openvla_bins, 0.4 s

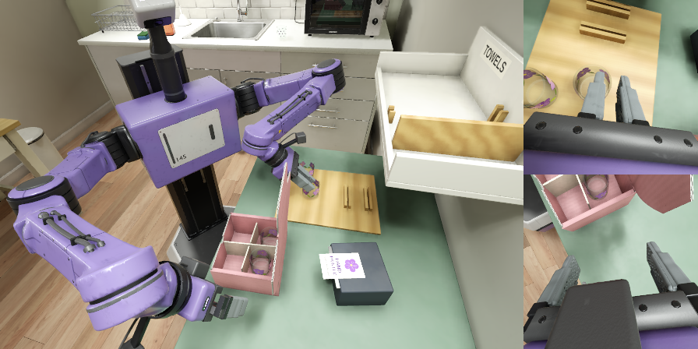R -81 214 468, 34 44 83, 88 16 -45, 94. L 141 27 785, 73 58 36, -18 68 -71, 19. Base. Camera 1418, -6 -73 -68

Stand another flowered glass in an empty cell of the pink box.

128 128 128 128 128 128 255 130 129 129 128 128 128 53 128 128 128
